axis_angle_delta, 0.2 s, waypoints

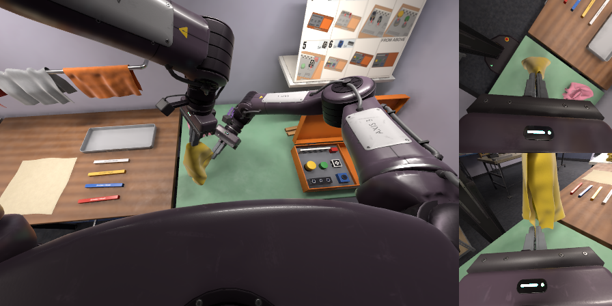R 413 32 145, -63 66 -41, 73 69 0, 2. L 381 76 315, -16 30 -94, 88 48 0, 2. Base. Head -6 62. Camera 121 -7 709, 47 -5 -88, -10 -99 0

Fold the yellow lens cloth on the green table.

right position: 0.0 -1.2 0.6; rotation: -0.71 -0.40 -0.57 5.2; gripper: 0.0
left position: 0.0 -0.1 -0.2; rotation: -0.12 -0.09 0.99 4.5; gripper: 0.4
base: 0.0 0.0 0.0
